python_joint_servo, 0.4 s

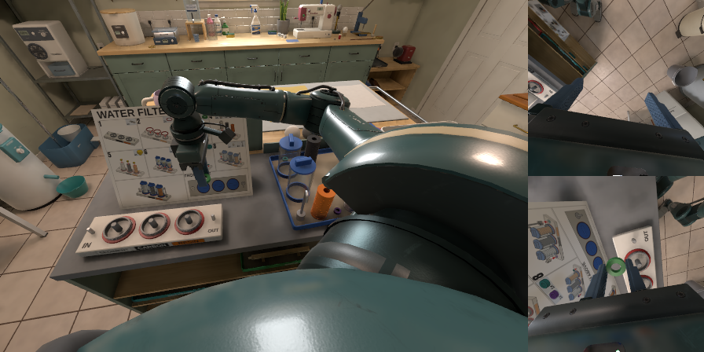R joints 74 45 -70 104 81 -101 6, 453 -198 1034, -1 1 -100, -77 64 1, 33. L joints 141 84 -112 112 -74 115 -150, 330 419 1207, 0 0 -100, 0 100 0, 110. Torso joints 474. Base. Head -45 46. Camera 86 -57 1403, 49 -49 -72, -71 -71 0
right.servo_j([1.284, 0.784, -1.223, 1.818, 1.419, -1.756, 0.112])
right.gripper.move(0.033)
left.servo_j([2.465, 1.473, -1.954, 1.946, -1.294, 2.008, -2.622])
left.gripper.move(0.110)
torso.move(0.474)
base.move(0.000, 0.000, 0.000)
head.move(-0.784, 0.798)

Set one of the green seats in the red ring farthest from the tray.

right.servo_j([1.314, 0.479, -1.275, 1.556, 1.346, -1.733, 0.150])
right.gripper.move(0.028)
left.servo_j([2.465, 1.473, -1.954, 1.945, -1.293, 2.008, -2.622])
head.move(-0.782, 0.798)
